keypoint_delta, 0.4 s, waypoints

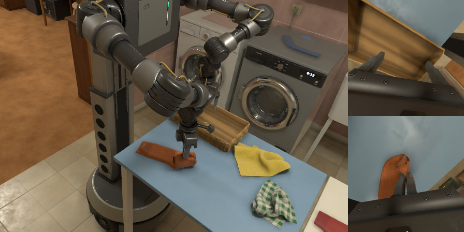R 118 826 799, 1 100 -9, 19 -9 -98, 7. L 197 770 1073, 0 100 0, -92 0 40, 110. Base. Camera 903, 5 62 78, 100 -9 0

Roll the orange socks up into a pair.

R478548574511500447521460401 L500500500 B500500500
